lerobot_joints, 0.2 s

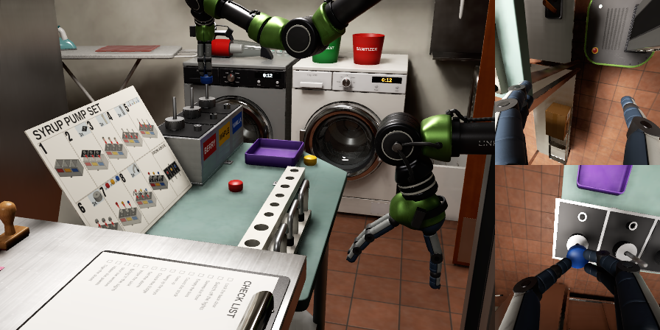R joints 18 47 66 -34 -90 -127, 697 -485 1050, 0 0 -100, -21 98 0, 17, tips 0 -17 145, 12 17 147, -12 17 146. L joints -4 -53 138 1 -110 2, 130 218 846, 25 0 -97, -97 3 -25, 126, tips 0 75 145, 12 -74 147, -12 -74 147. Torso joints 661. Base. Camera 181 1076 1340, 23 -91 -34, -97 -24 -1
{"right_j1.pos": 18.0, "right_j2.pos": 47.2, "right_j3.pos": 65.7, "right_j4.pos": -33.7, "right_j5.pos": -90.0, "right_j6.pos": -127.0, "right_grip.pos": 13, "right_thumb_x.pos": 0.0, "right_thumb_y.pos": -17.2, "right_thumb_z.pos": 145.3, "right_index_x.pos": 11.5, "right_index_y.pos": 16.8, "right_index_z.pos": 146.6, "right_middle_x.pos": -11.5, "right_middle_y.pos": 16.9, "right_middle_z.pos": 146.5, "left_j1.pos": -3.7, "left_j2.pos": -53.0, "left_j3.pos": 138.0, "left_j4.pos": 0.6, "left_j5.pos": -110.3, "left_j6.pos": 2.4, "left_grip.pos": 100, "left_thumb_x.pos": 0.0, "left_thumb_y.pos": 75.2, "left_thumb_z.pos": 145.4, "left_index_x.pos": 11.5, "left_index_y.pos": -74.0, "left_index_z.pos": 146.6, "left_middle_x.pos": -11.5, "left_middle_y.pos": -74.0, "left_middle_z.pos": 146.6, "t1.pos": 661.4, "forward.pos": 0.0, "left.pos": 0.0, "turn_left.pos": 0.0}

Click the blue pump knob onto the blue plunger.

{"right_j1.pos": 17.9, "right_j2.pos": 47.4, "right_j3.pos": 65.3, "right_j4.pos": -33.7, "right_j5.pos": -89.8, "right_j6.pos": -126.8, "right_grip.pos": 0, "right_thumb_x.pos": 0.0, "right_thumb_y.pos": -4.6, "right_thumb_z.pos": 139.7, "right_index_x.pos": 11.5, "right_index_y.pos": 6.8, "right_index_z.pos": 143.1, "right_middle_x.pos": -11.5, "right_middle_y.pos": 7.3, "right_middle_z.pos": 142.9, "left_j1.pos": -3.8, "left_j2.pos": -53.0, "left_j3.pos": 138.0, "left_j4.pos": 0.7, "left_j5.pos": -110.3, "left_j6.pos": 2.4, "left_grip.pos": 100, "left_thumb_x.pos": 0.0, "left_thumb_y.pos": 75.2, "left_thumb_z.pos": 145.4, "left_index_x.pos": 11.5, "left_index_y.pos": -74.1, "left_index_z.pos": 146.5, "left_middle_x.pos": -11.5, "left_middle_y.pos": -74.1, "left_middle_z.pos": 146.5, "t1.pos": 661.4, "forward.pos": 0.0, "left.pos": 0.1, "turn_left.pos": 0.0}
